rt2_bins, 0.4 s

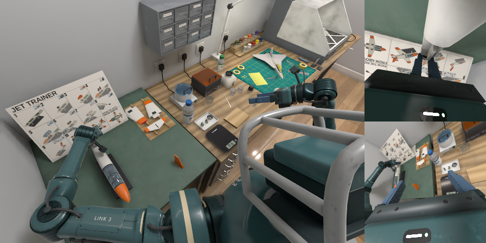R 430 -145 1109, 48 70 -53, 56 -71 -43, 110. L 521 595 860, 49 30 -82, -54 84 -1, 15. Base. Camera -6 246 1582, 61 -13 -78, -18 -98 2

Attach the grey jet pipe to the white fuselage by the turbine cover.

0 128 128 128 128 128 128 0 125 125 129 131 123 120 254 128 128 128
